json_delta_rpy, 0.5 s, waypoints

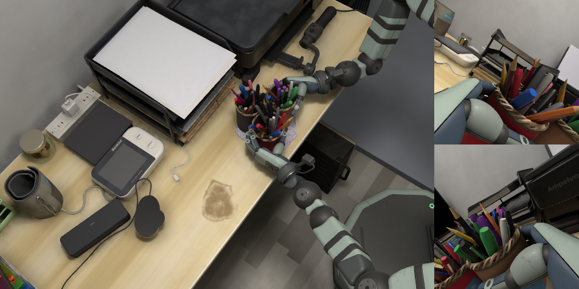R 495 -251 85, 54 83 -12, 84 -55 1, 71, tips 12 -2 105, 18 84 105, 3 80 105, -10 81 102. L 527 -173 79, 1 -100 -9, -100 -1 0, 76, tips 12 5 105, 17 -85 105, 3 -83 105, -10 -83 102. Camera 546 407 1192, 9 -43 -90, -100 -6 -7

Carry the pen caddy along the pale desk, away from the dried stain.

{"right": {"position": {"x": 0.7, "y": -0.4, "z": -3.7}, "rotation": {"roll": -0.1, "pitch": 0.8, "yaw": -0.2}, "grip": 0.89, "thumb": {"thumb_x": -0.7, "thumb_y": -0.6, "thumb_z": -0.1}, "index": {"index_x": 0.1, "index_y": 1.2, "index_z": 0.0}, "middle": {"middle_x": 0.1, "middle_y": 1.0, "middle_z": 0.0}, "ring": {"ring_x": 0.1, "ring_y": 1.0, "ring_z": 0.0}}, "left": {"position": {"x": -1.3, "y": -0.2, "z": -2.1}, "rotation": {"roll": 0.1, "pitch": 0.2, "yaw": -0.2}, "grip": 0.96, "thumb": {"thumb_x": 0.1, "thumb_y": 1.1, "thumb_z": 0.0}, "index": {"index_x": -0.4, "index_y": -0.3, "index_z": -0.1}, "middle": {"middle_x": 0.1, "middle_y": -1.0, "middle_z": 0.0}, "ring": {"ring_x": 0.1, "ring_y": -1.0, "ring_z": 0.1}}}
